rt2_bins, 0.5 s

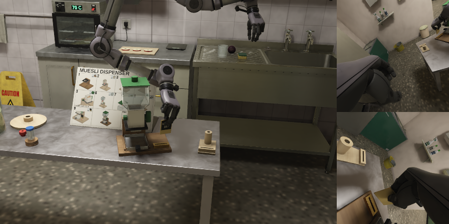R 212 -404 140, -30 -24 -92, 57 -82 3, 0, tips 15 41 124, 21 54 125, 5 53 125, -12 43 56, -28 40 51. L 666 118 420, -1 -2 -100, -20 98 -2, 39, tips 15 -20 124, 23 -74 125, 5 -74 125, -11 -40 66, -27 -38 60. Base. Camera 209 -1749 756, 1 92 -39, 100 1 3

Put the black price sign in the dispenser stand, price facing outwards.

0 112 123 102 133 117 77 254 129 128 128 128 127 127 128 128 128 128 128 128 128 128 128 128 128 128 128 128 128 151 128 128 128 128 128 128 128 128 128 128 128 128 128 128 128 128 128 128
